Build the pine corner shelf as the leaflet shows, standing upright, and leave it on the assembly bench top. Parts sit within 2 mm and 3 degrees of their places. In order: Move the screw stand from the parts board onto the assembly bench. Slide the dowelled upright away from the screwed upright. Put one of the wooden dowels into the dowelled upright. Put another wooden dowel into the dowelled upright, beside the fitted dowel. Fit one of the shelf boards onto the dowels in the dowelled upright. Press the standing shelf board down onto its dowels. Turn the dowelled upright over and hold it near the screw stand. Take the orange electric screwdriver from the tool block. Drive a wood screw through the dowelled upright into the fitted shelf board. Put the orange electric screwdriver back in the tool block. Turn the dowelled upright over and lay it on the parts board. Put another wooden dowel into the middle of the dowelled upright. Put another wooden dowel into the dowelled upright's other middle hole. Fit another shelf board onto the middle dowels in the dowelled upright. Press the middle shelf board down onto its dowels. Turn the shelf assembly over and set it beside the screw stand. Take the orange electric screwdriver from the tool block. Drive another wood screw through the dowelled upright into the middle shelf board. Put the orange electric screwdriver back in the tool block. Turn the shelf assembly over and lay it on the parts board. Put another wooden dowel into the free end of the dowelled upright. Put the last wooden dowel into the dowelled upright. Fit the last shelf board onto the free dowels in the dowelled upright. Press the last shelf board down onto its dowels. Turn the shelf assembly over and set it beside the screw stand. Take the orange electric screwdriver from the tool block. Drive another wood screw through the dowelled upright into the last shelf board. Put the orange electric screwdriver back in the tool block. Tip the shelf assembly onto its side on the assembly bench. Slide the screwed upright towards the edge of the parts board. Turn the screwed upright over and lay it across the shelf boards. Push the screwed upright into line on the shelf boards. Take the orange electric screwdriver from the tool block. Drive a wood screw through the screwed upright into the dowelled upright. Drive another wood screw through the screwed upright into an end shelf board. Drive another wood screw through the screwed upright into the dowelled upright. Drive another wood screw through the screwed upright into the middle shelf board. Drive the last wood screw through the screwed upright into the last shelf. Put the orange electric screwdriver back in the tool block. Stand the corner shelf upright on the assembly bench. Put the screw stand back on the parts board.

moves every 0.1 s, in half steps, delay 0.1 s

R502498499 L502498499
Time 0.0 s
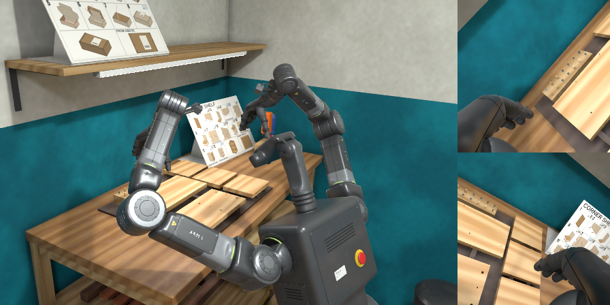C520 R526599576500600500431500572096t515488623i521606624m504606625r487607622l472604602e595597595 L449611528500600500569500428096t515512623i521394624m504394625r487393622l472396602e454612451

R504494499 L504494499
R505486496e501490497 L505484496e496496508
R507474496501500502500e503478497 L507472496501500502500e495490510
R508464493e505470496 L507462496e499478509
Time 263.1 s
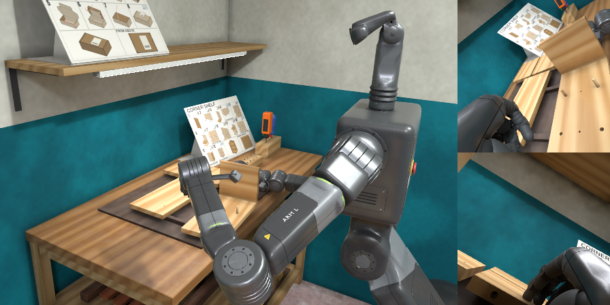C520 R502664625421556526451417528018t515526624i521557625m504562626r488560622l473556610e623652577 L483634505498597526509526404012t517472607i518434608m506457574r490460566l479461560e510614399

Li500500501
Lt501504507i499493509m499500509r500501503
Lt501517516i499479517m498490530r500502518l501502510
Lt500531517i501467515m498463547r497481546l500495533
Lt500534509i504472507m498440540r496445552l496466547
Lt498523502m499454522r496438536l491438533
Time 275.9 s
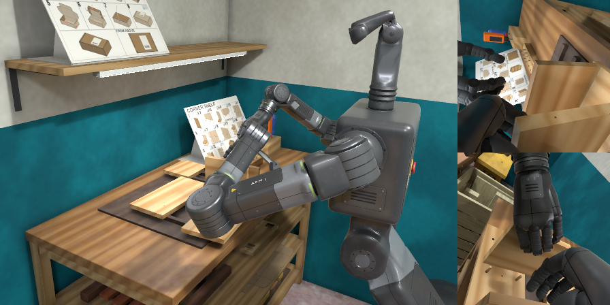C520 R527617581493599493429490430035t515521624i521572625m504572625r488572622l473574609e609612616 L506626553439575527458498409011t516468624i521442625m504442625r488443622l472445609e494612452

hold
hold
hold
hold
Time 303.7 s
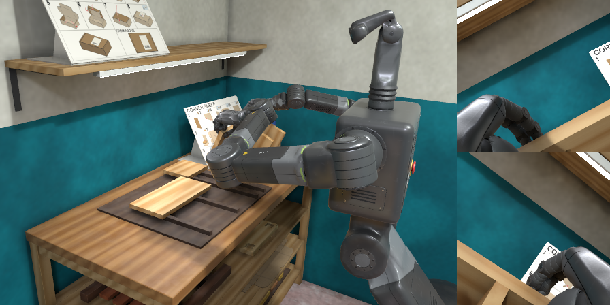C520 R523607635457589518423454544009t515535623i524560624m507559624r490543556l478542551e640590622 L499607593471586542577547457010t514464622i524440623m506440623r490457556l478459551e503598490

L501496496
R500494494 B500499500
R497494492 L497498492 B500498500
R497494492 L497498492 B499497500
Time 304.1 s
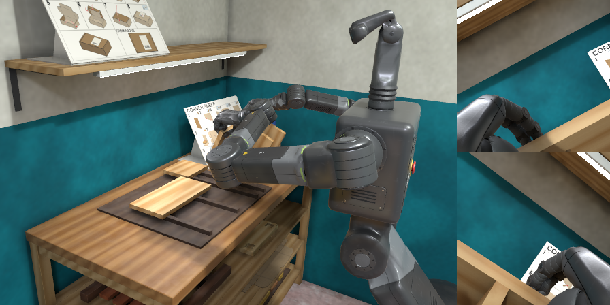C520 R524607635457589518423454544009t515535623i524560624m507559624r490543556l478542551e641590622 L499607594472586542577547456010t514464622i524440623m506440623r490457556l478459551e503598490

R497494491i497483492m497473483 L497496491 B499496500
R496492489 L496496489 B499495500
R494492487 L494496487 B499494500
R491494486 L491498486 B498494500
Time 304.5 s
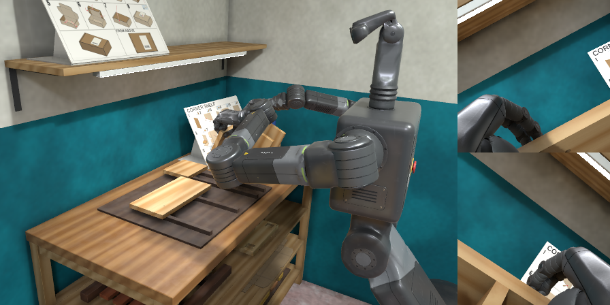C520 R524607635457589518423454544009t515535623i524560624m507559624r490543556l478542551e640591623 L499607594471586543576547456010t514464622i524439623m506440623r490457556l478459551e503598490

R492494484 L490496484 B498493500
R492492482 L490496482 B498492500
R489492480 L489496480t507456470 B498490500
R487494481 L487498481 B497490500
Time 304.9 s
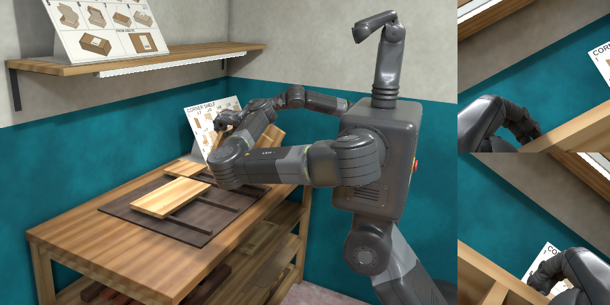C520 R523607635457589518423454544009t515535623i523560624m507559624r490543556l478542551e639593626 L499607593471586542577547456010t514464622i524439623m506440623r490457556l478459551e503599490

R487494479 L487498481 B497489500
R487494479 L487496479 B497489500
R485492475 L485496475 B497488500
R483494476 L483498476 B497487500
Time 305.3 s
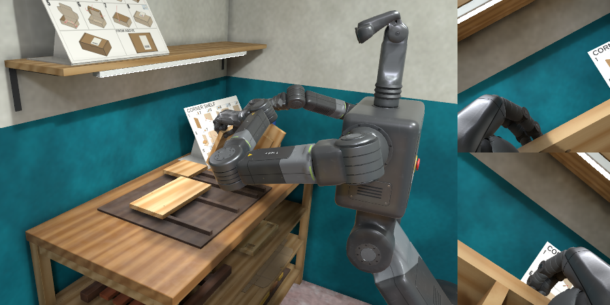C520 R524607635457589518423454544009t515535623i523560624m507559624r490543556l478542551e638596629 L499607593471586543577547456010t514464622i524439623m506440623r490457556l478459551e505599490

R483494476 L483498476e489498480 B497486500
R483494474 L483496476e487494479 B497486500
R483494474 L481496475 B497485499
R481492470 L480496471 B497485499
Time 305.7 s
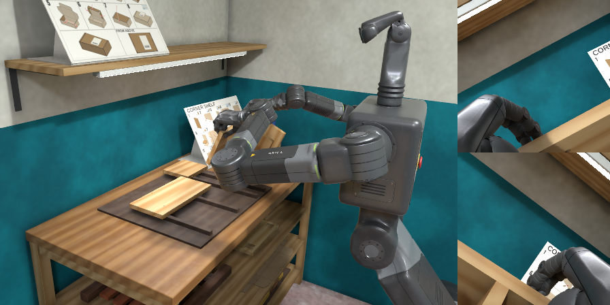C520 R524607635457589518423454544009t515535623i523560624m507559624r490543556l478542551e636599634 L499607594471586542577547456010t514464622i524439623m506440623r490457556l478459551e506599489

R480492471 L480496471 B496484500
R480494471 L480496471 B496484500
R480494471 L480496471 B496484500
R480494471 L480496471 B496484500
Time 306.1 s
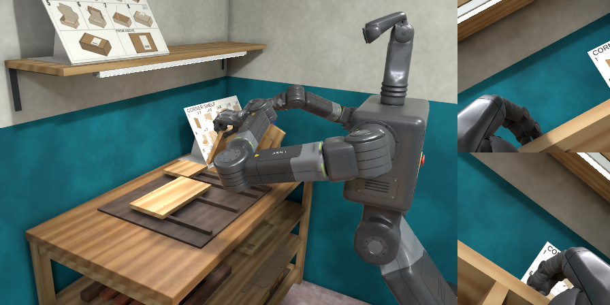C520 R523607635457589518423454544009t515535623i523560624m507559624r490543556l478542551e634602638 L499607593472586543577547456010t515464622i524439623m506440623r490457556l478459551e508600489

R479494469 L477498470 B496483500
R479494469 L479498469 B496482500
R480492471 L480496471e490494472 B496483500
R480494471 L480496471e492492469 B496483500
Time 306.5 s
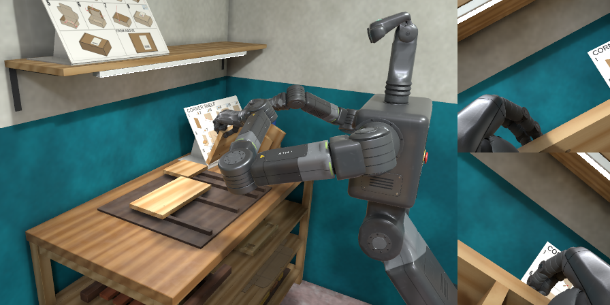C520 R524607635457589518423454544009t515535623i523560624m507559624r490543556l478542551e632605642 L499607593472586543576547456010t515464622i524439623m506440623r490457556l478459551e511601488

R478494467 L476496468 B496483500
R476492468 L476498468t508456469 B496482500
R480494471 L480498471 B496483500
R479494469 L477496470 B496483499
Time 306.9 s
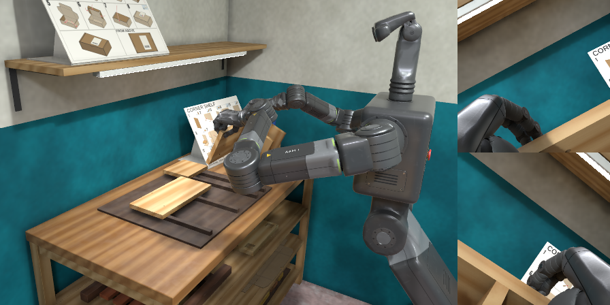C520 R524607635457589518423454544009t515535623i523560624m507559624r490543556l478542551e629607646 L499607593472586543576547456010t515464622i524439623m506440623r490457556l478459551e515600487

R480494471 L480496471 B496483499
R479494469 L479498469 B496483500
R480494471 L480498473 B496484500
R480494471 L480496473 B496485500
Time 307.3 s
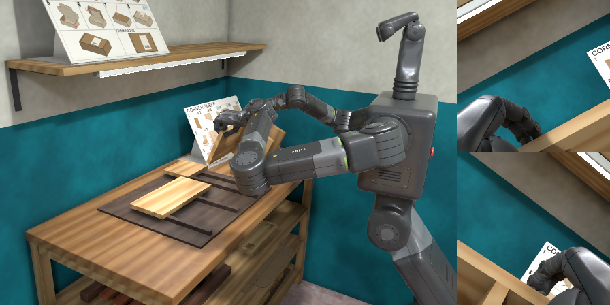C520 R524607635457589518423454544009t515535623i523560624m507559624r490543556l478542551e627609649 L499607594472586542576547456009t515464622i524439623m506440623r490457556l478459551e519600487

R481492470 L480496473 B496485500
R482492472e471498491 L480496473e495492474 B496485500
R483494474e474498492 L483496474 B497485500
R483494476e473500490 L483496476 B497486500
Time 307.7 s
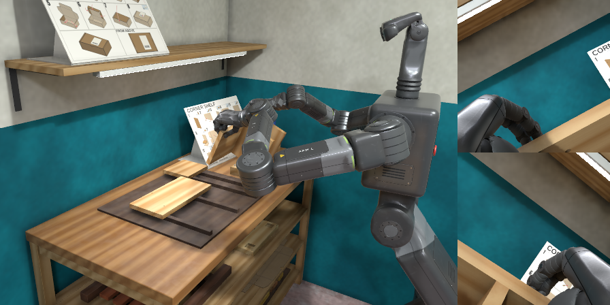C520 R524607635458589519423454544009t515535623i523560624m507559624r490543556l478542551e626609651 L499607593472586543576547456010t515464622i524439623m506440623r490457556l478459551e523600486

R484494478e475502488 L484498478 B497487500
R486494477e477500489 L484498478 B497488500
R486492477i497483493m498473482 L486496477 B497488500
R487494479 L487496479 B497489500
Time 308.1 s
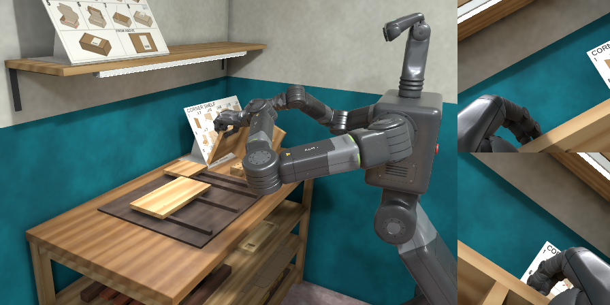C520 R524607635458589518423454544009t515535623i523560624m507559624r490543556l478542551e624609654 L499607594472586542576547456009t515464622i524439623m506440623r490457556l478459551e526599485

R490494482 L488496483 B497490500
R490494484 L490496484 B498491500
R490494484 L490498482 B498491500
R491494486 L490498484 B498492500
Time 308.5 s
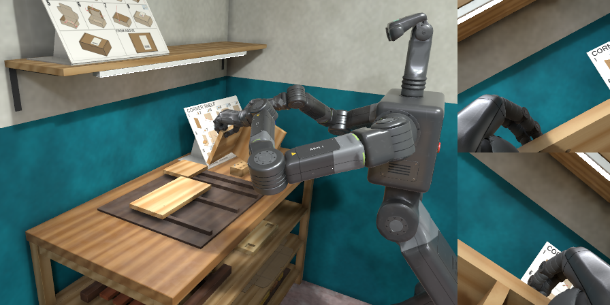C520 R524607635457589518423454544009t514536623i522560624m506559624r490543556l478542551e624610655 L499607593472586543576547456010t515464622i524439623m506440623r490457556l478459551e529599485

R494494487 L492498488 B498493500
R496494489 L494496489 B499494499
R496494489 L496496489 B499495499
R497494492 L497496492 B499496500
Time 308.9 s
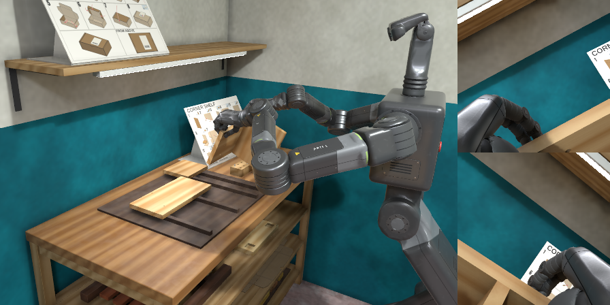C520 R524607635457589518423454544009t514536623i522560624m506559624r490543556l478542551e623610656 L499607594472586543576547456010t515464622i524439623m506440623r490457556l478459551e532599485

R498494494 L497496492 B499497501
B500498500
R501494496 L501498496
hold
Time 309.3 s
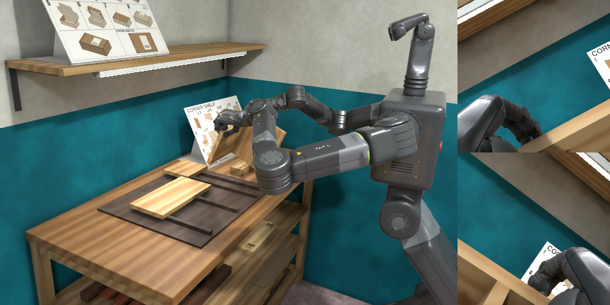C520 R524607635457589518423454544009t514536623i522560624m506559624r490543556l478542551e623610656 L499607594472586543576547456010t515464622i524439623m506440623r490457556l478459551e533598485

hold
hold
hold
hold
hold
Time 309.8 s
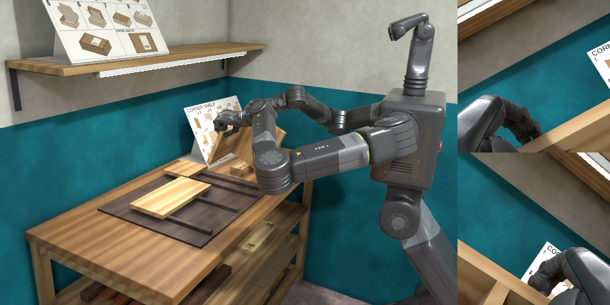C520 R524607635457589519423454544009t514536623i522560624m506559624r490543556l478542551e623610656 L499607594472586543576547456010t515464622i524439623m506440623r490457556l478459551e533599485

R522496514504500505500 L520498514503500503500i497515494m499522489
R540496531506500511500 L540500531505500509500
R559498549507500514500 L560502547507500514500
R568498557508500516500 L568500555510498516500
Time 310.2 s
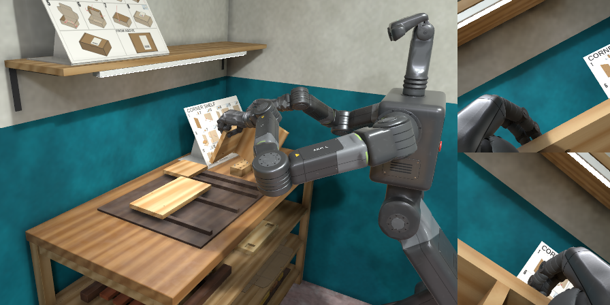C520 R528607639453586521425449542009t514536623i522560624m506559624r490543556l478542551e628611658 L504607598468584545574551457010t515464622i523439623m505439623r490457556l478459551e533600488

R574502561510500518500 L573502559510498516500e511530562
R571500560510502518500 L571502558510500518500e512526566
R571500560510502518500e617486527 L571504558510500518500e517530568
R571502558510500518500e620478522 L570504556512498517500e522532571
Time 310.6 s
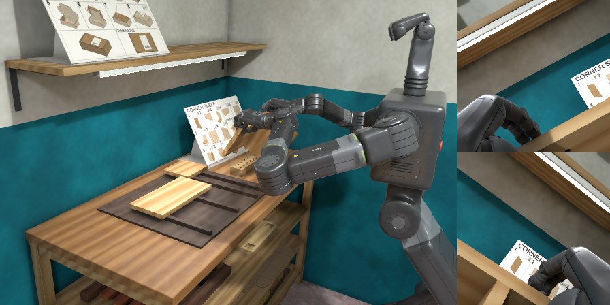C520 R543608652443578526432438539009t514536623i522560624m506560624r490543556l478542551e650613665 L518608611458575550567563461010t515463622i522439623m505439623r490457556l478459551e535607500

R571500560513500519500e621470513 L573500558512498517500e527526571
R573502559510500518500e616464507 L573504558510500518500e528526571
R571500558510502518500e610454500 L570502556510500518500e532522569
R571502558511502520500e602446497 L570506556512500517500e537522570
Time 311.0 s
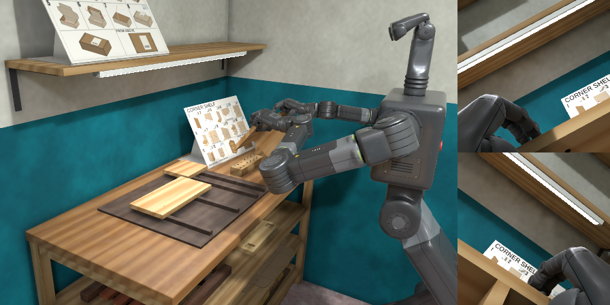C520 R557609666434568532441427533009t514536623i522560624m506560624r490543556l478542551e675607669 L533609624448565556558574467010t515463622i522439623m505439623r490457556l478459551e540613515

R568504557514502523500 L565508554513498519500e539520565
R563512554515500525500 L562514551514498523500t508457471i498517493m500524488e542522560
R548518543518500528500 L550520540518500528500e538520544
R536524530520500533500t507546469m499472481 L535528528519500531500e533522529
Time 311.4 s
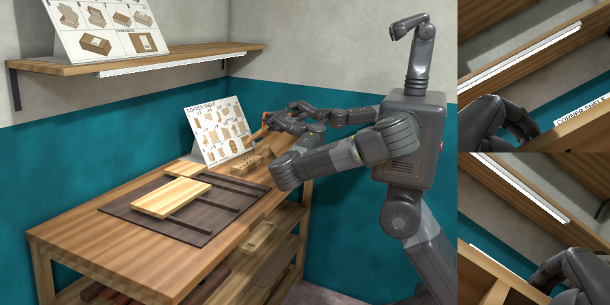C520 R570611678424553537453415526009t515536623i522561624m506560624r490543556l478542551e694595667 L546611636439551561546585475010t515463622i522438624m505439624r490457556l478459551e548617529

R520528514521502535500 L517532513519500531500e524520515
R508532506520502533500 L508534504519500531500
R503532501519500531500 L499534498519500530500e522526503
R499530498517500532500 L499534496518500528500e530534500
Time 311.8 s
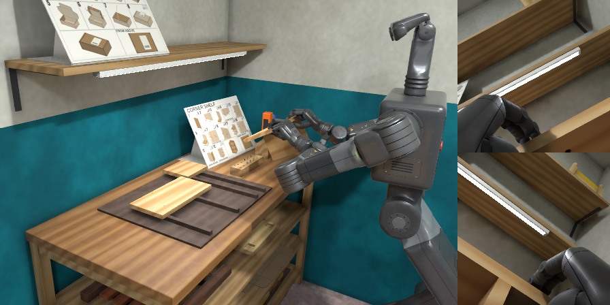C520 R574618682415529543474404513009t515536623i522561624m506560625r490543556l478542551e697605662 L550617640430527566524596487010t515463622i522438624m505439624r490457556l478459551e554621533

R499524498516500528500 L499530496515500525500t507458471m500524486e531536498
R499516496513500521500 L499520496511500520500e527530499
R499506496 L499510496508500510500e517518500
R499496496502502506500 Le509506501
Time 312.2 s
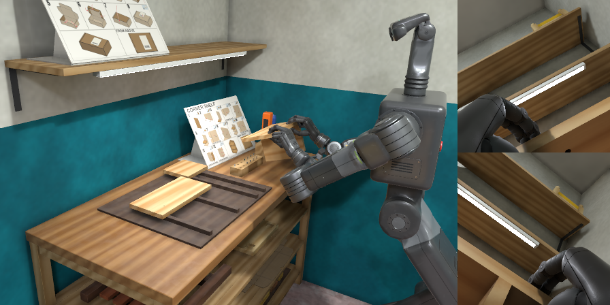C520 R573623682411511545490401504009t515536623i522561624m506560625r490543556l478542551e693618657 L549622640427509568508600496010t515463622i522438624m506439624r490457556l478459551e560628532

hold
hold
hold
Ri498481492m499471480
R501494496501500504500 L501496496
